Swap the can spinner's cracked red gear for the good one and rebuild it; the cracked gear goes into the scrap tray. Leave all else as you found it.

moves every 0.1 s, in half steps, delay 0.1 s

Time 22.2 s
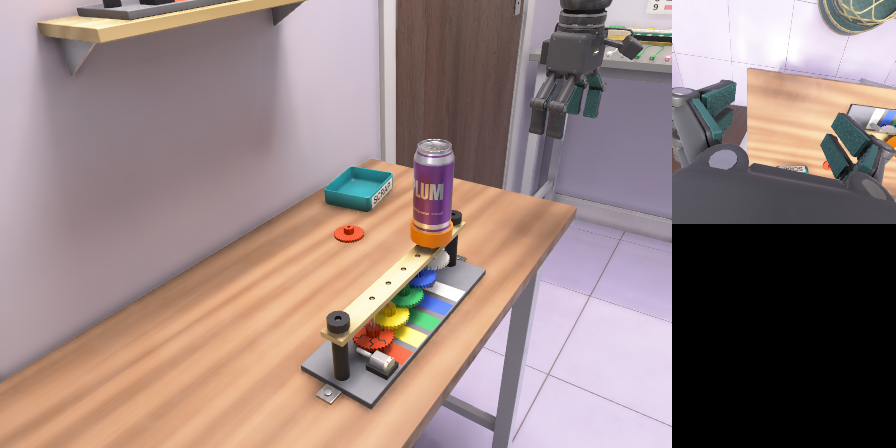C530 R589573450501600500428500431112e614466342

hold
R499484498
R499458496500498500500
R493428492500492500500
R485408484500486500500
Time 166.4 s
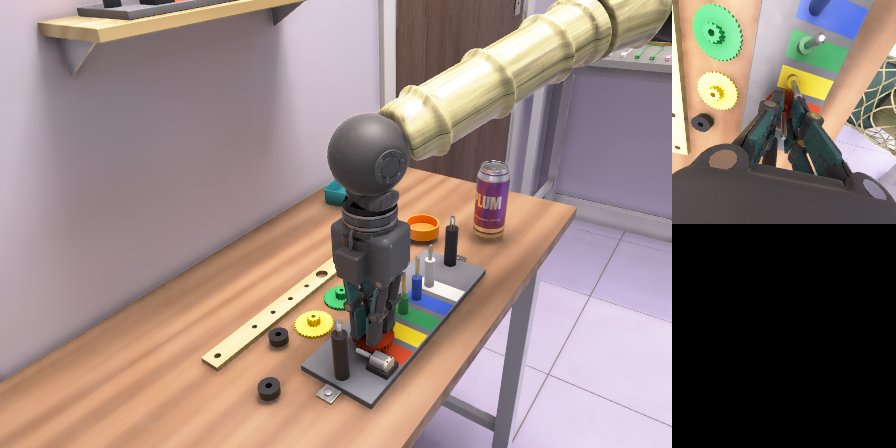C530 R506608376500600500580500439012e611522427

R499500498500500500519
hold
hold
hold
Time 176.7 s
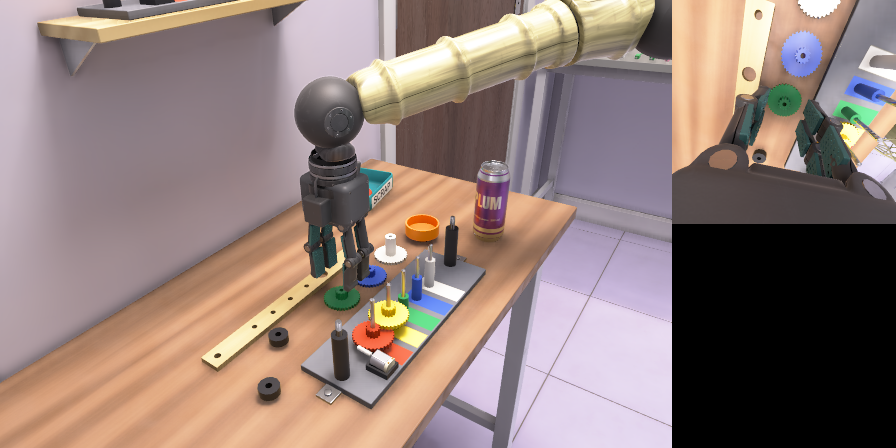C530 R495606403500600500580500439047e611529431

hold
hold
R502520499500502500484
R502538499
R501538497
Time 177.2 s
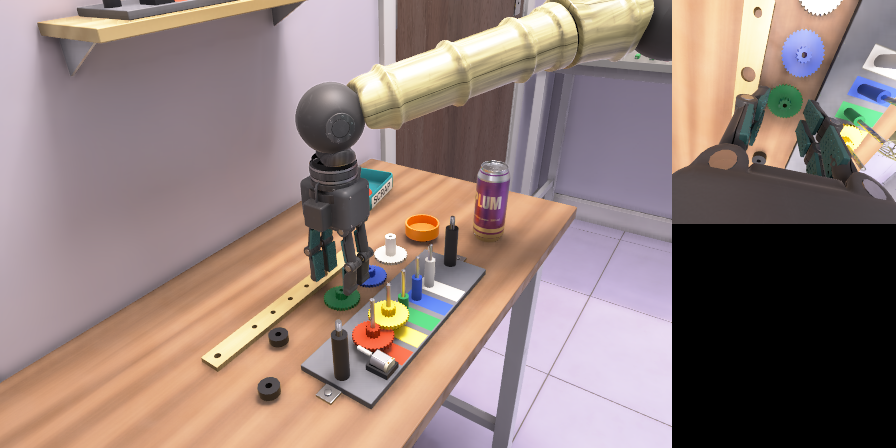C530 R495609403500600500579500439037e610530432

R499524498
R500510500
R500504500
hold
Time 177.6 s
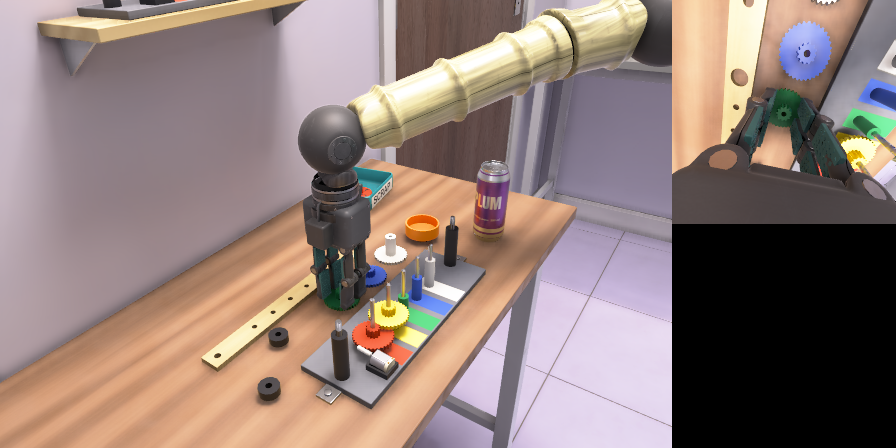C530 R495614403500600500579500439031e610531432

R500500500500500500469
hold
hold
hold
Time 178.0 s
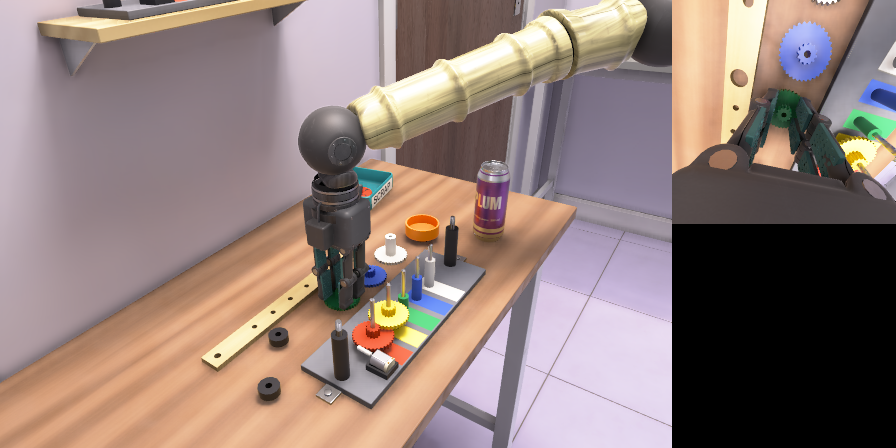C530 R495614403500600500579500439013e610531432

hold
hold
hold
hold
R499486498
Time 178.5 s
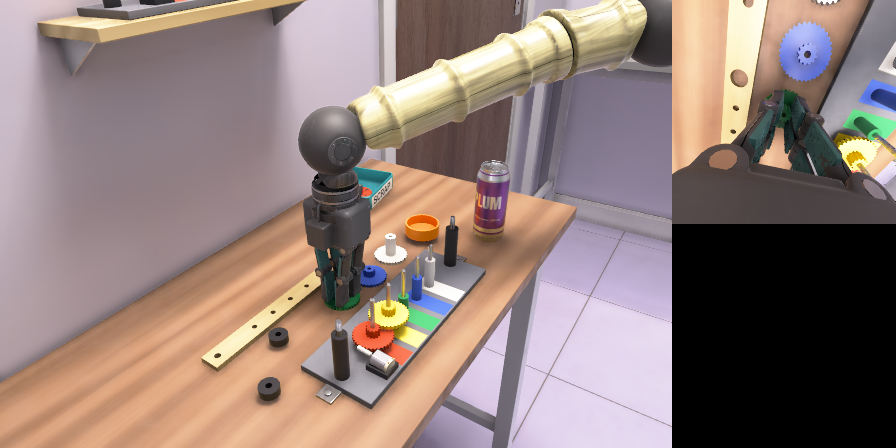C530 R495614403500600500579500439012e610531432

R499472498e504494499
R501448497e509486496
R506428498e514472492
R512414493e519462488
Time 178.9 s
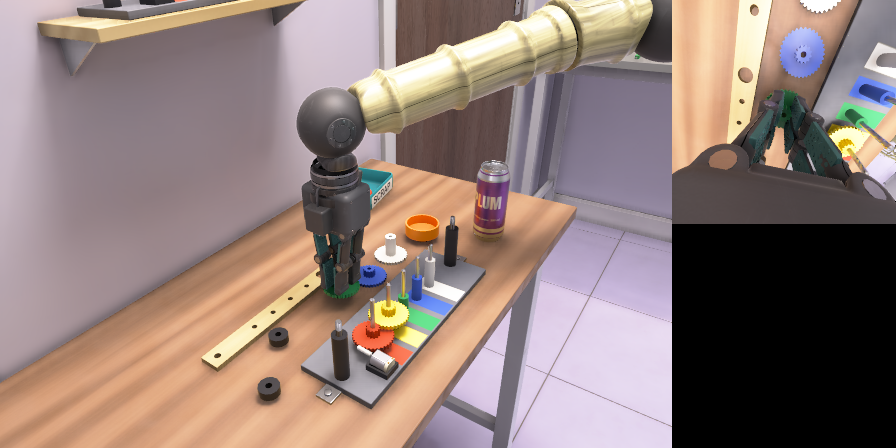C530 R496604403499600500579500439012e612527431

R521416487e523462489
R537426479e536464494
R555442470e547466499
R569470464e554474506
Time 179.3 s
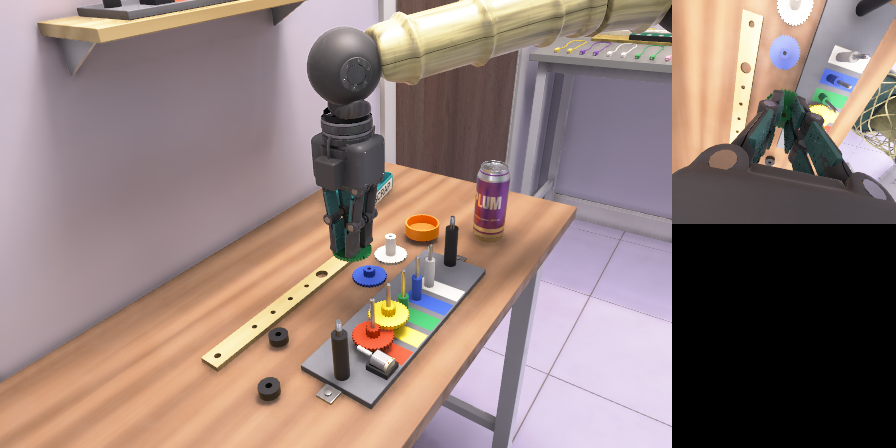C530 R503588398499600500579501439012e620519429

R572494460e554484511
R560516467
R542524477
R521524487
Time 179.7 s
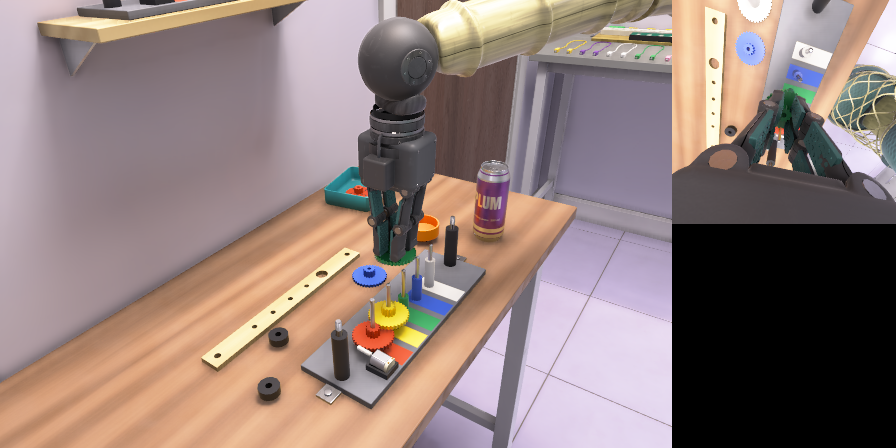C530 R516589391499600500579501439012e629517431

R507518495
hold
hold
hold
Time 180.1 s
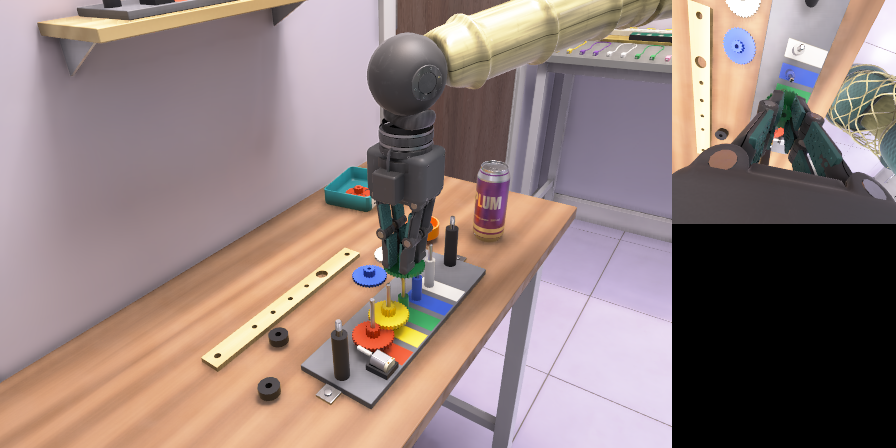C530 R517591391500600500579500439012e629517432

R498506501
R496514501
R498516501
R500512500
R499508498
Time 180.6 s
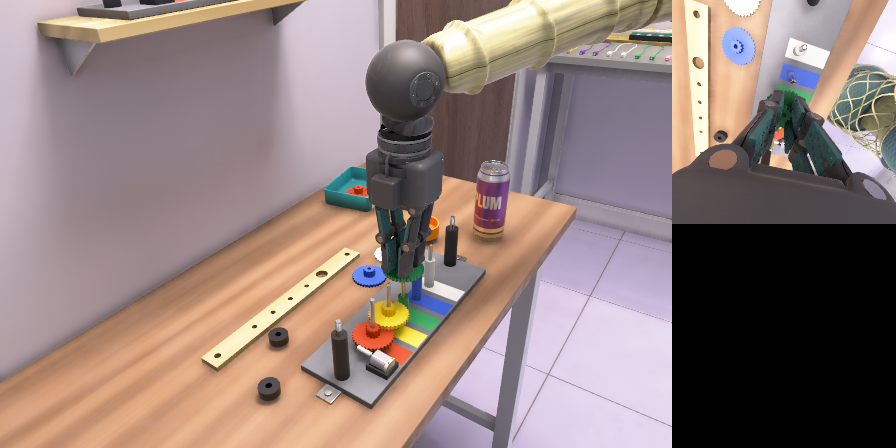C530 R517594391500600500579500439012e629518432

hold
hold
hold
R500524500e494516507
R500548500e492524512
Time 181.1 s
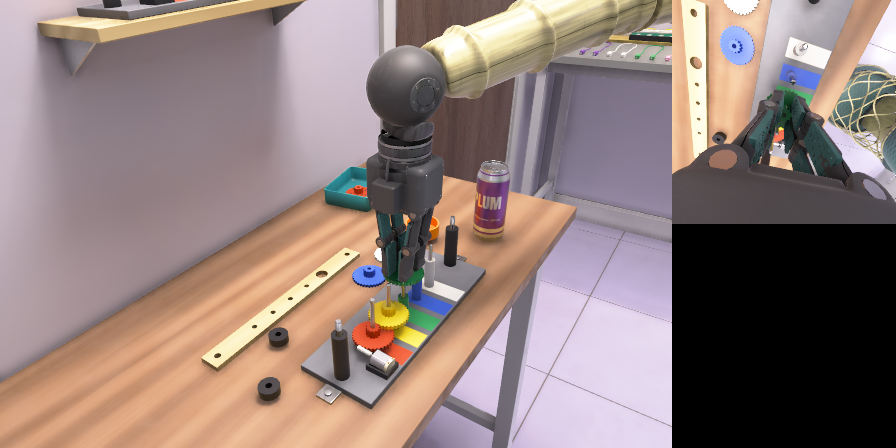C530 R517595391500600500579500439012e628519433

R498548501e491522510
R499532498
R499516498
hold
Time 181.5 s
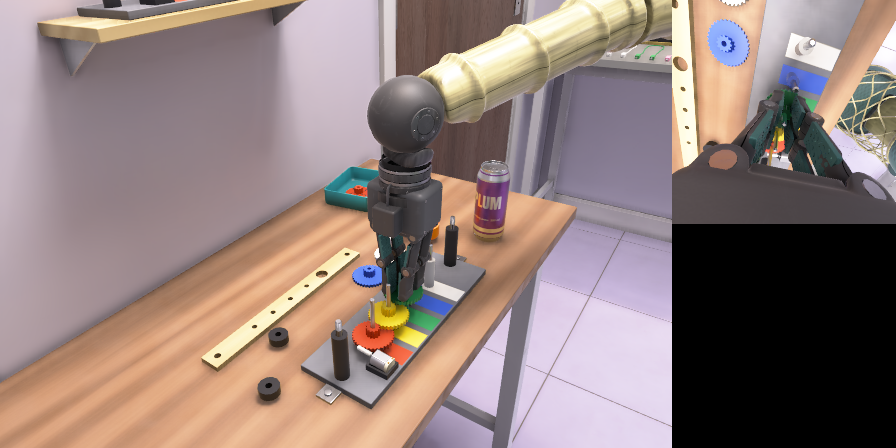C530 R517604391500600500579500439012e627523434

hold
R499500498500500500518
hold
hold
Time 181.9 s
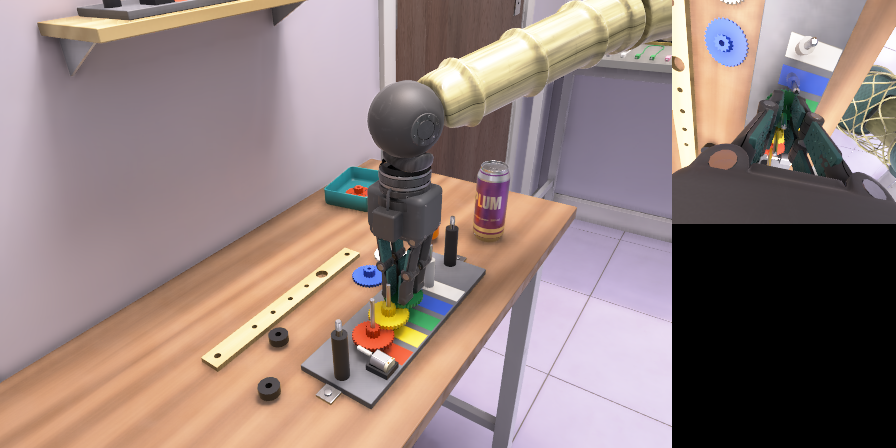C530 R517604391500600500579500439024e627523434

hold
hold
hold
R500482500
R500464500
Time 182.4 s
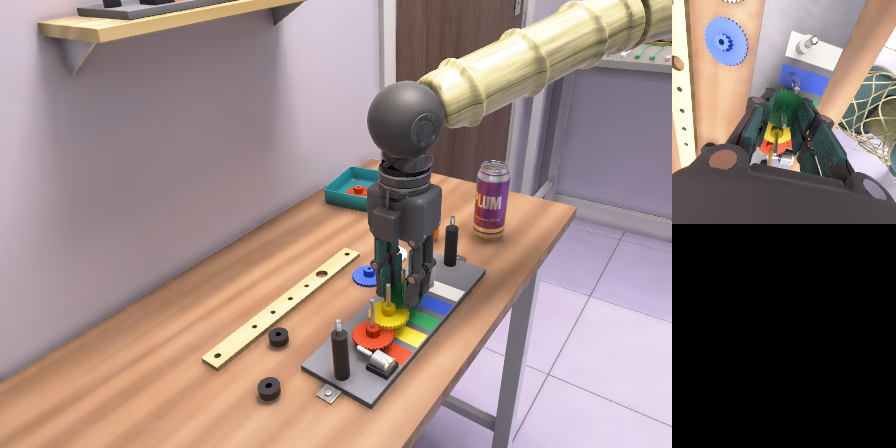C530 R517604391500600500579500439031e627522434

R500450500
R499446503e508484493
R492454518e503494497
R483466539500498500516e497500499
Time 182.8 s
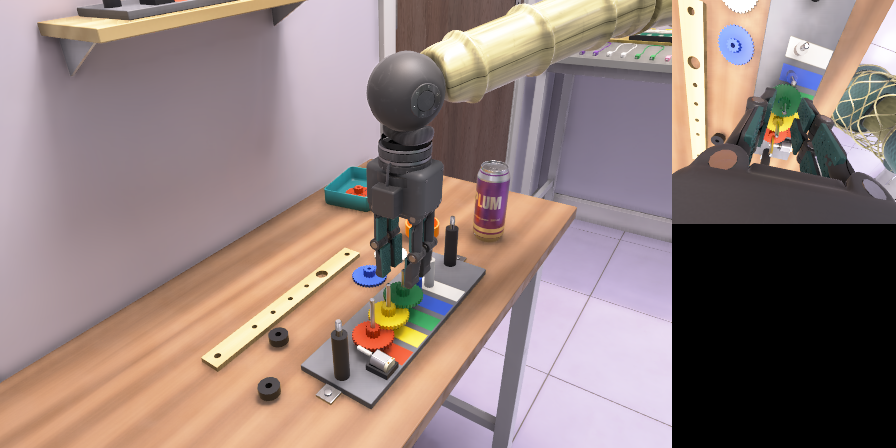C530 R517593392500600500579500439031e629519432

R472482561e493510503
R466494576e486518508
R464512581e482526509
R466532576e478530511
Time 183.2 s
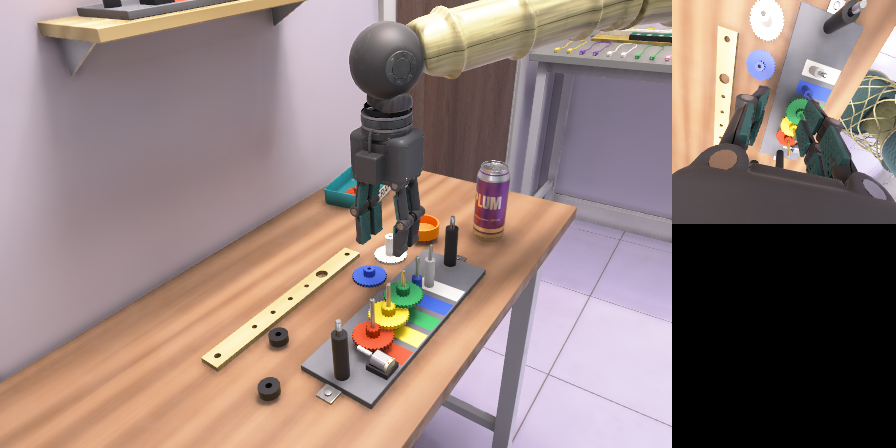C530 R510590406500600499580500439047e627522434

R475556557e479534513
R484570536e484534515
R492562518e489528511
R496542506e492520507
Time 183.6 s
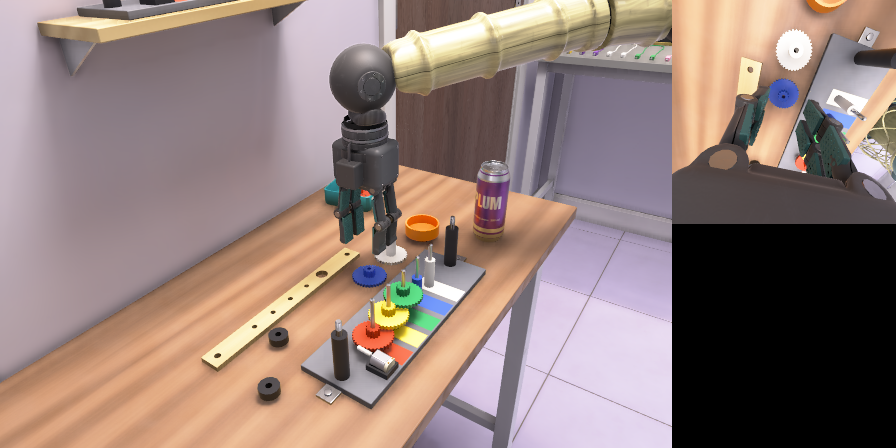C530 R506602417500600499580499439047e623529437

R499520498
hold
hold
hold
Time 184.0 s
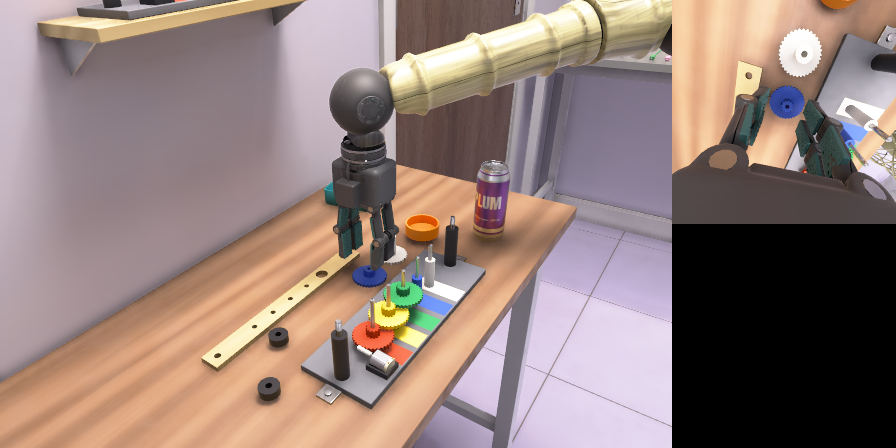C530 R506606417500600500580500439047e623531437

R502520495500500500484
R505538491
R504538494
R502524499
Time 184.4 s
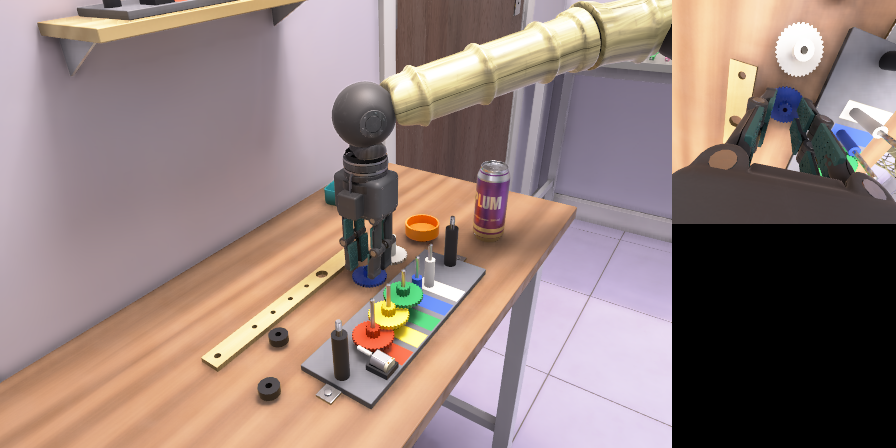C530 R506612416500600500580500439031e623532438

R502512499
hold
hold
R499498498500500500469
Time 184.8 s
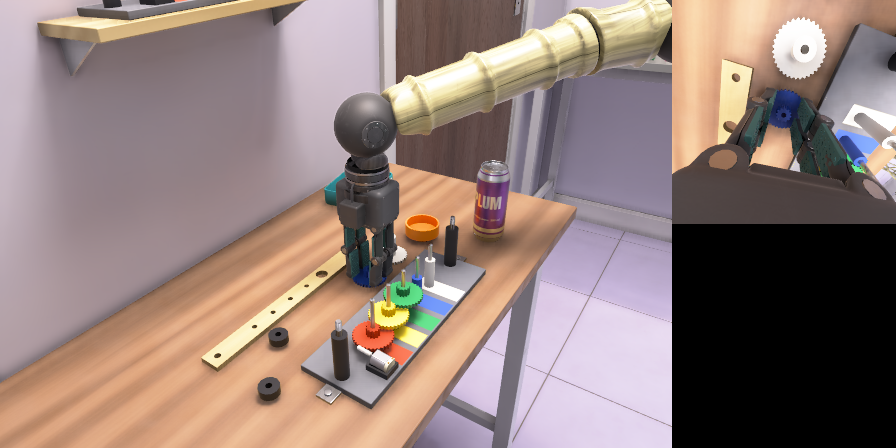C530 R506614416500600500580500439031e623533438

hold
hold
hold
hold
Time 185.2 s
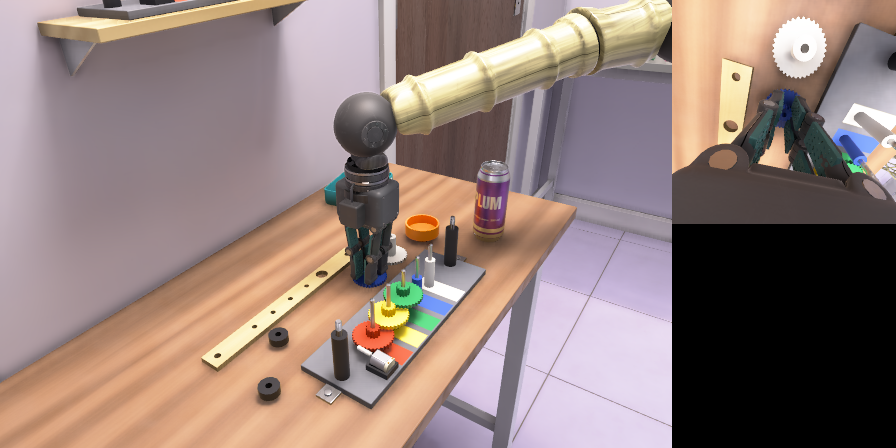C530 R506614416500600500580500439013e623533438

hold
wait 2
R500488500e500500500
R500472500e504494499
R502448499e506482493
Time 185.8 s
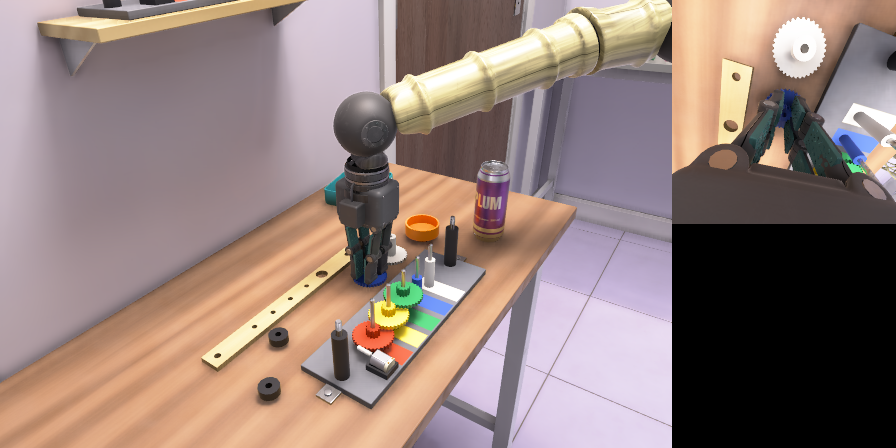C530 R506612416500600500580500439013e623532438

R503428497e508470488
R507416491e512466487
R515416483e518464486
R529426469e525464488
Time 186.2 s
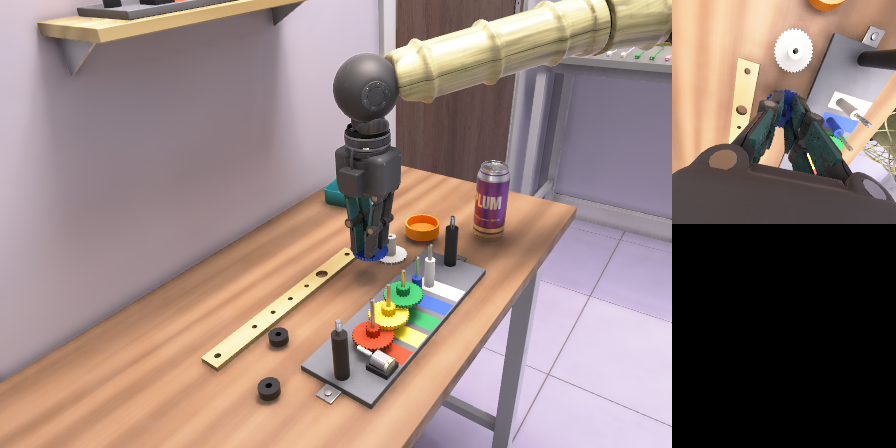C530 R507597415500600500580500439013e627525435

R541440456e532466489
R549468444e536474494
R554494440e536482499
R545514452499500498500e527492504
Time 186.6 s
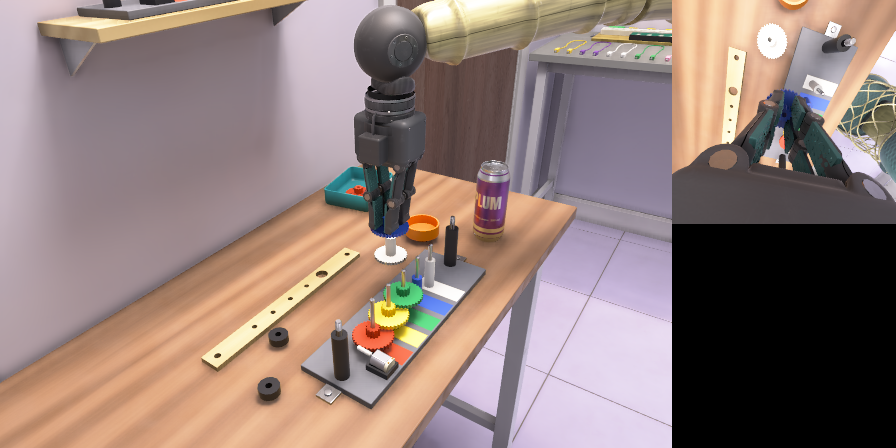C530 R517586405499600500580501439012e635519434

R533524465e516502507
R517526483
R504518494
hold
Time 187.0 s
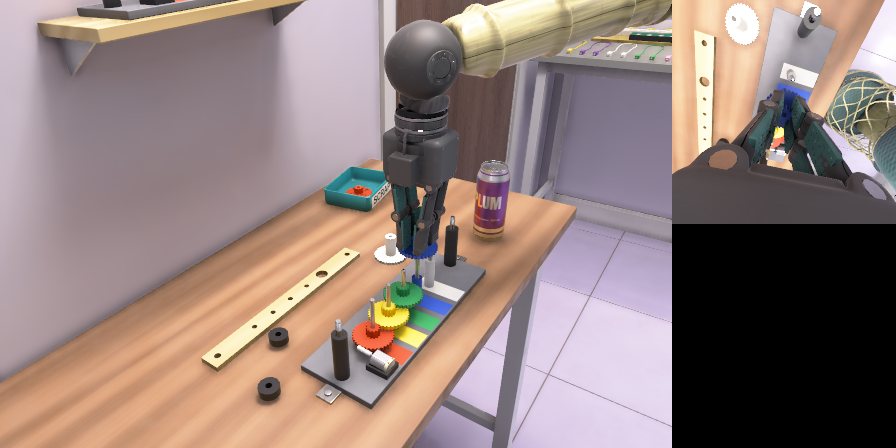C530 R523591399500600500580500439012e637519435

hold
R500500500
hold
R500502500
R500508500
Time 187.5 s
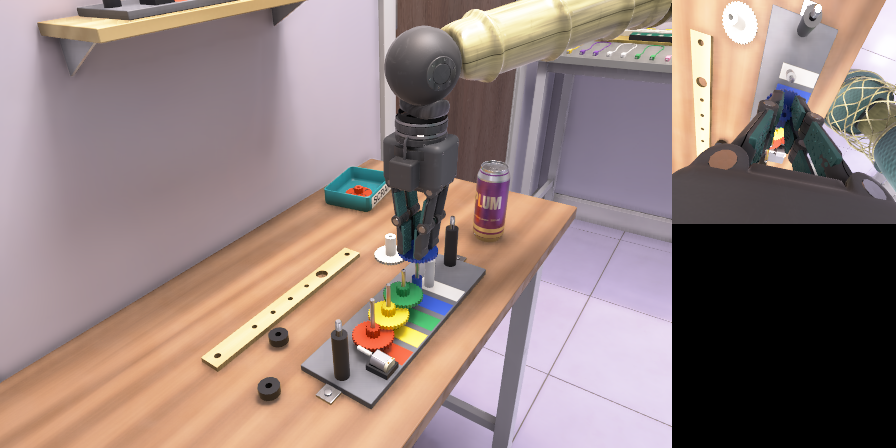C530 R523591399500600500579500439012e637519435

R500514500
R500514500
R499512498
R499508498
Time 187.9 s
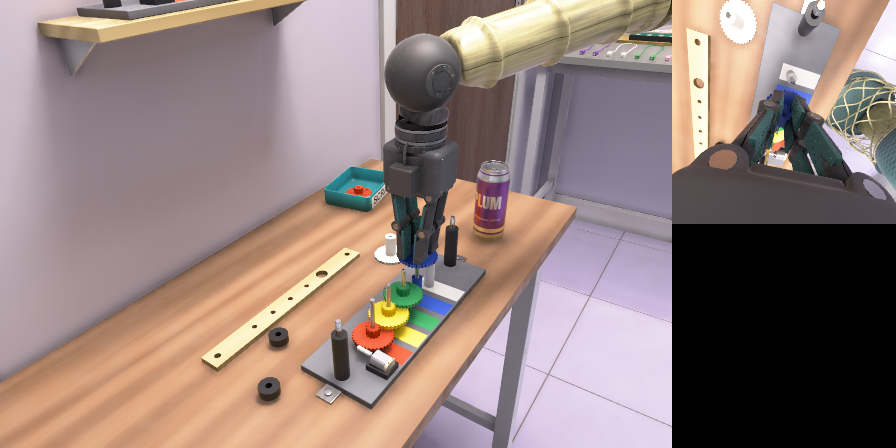C530 R523594399500600500579500439012e636520435

hold
hold
R500520500
R500538500e495516509
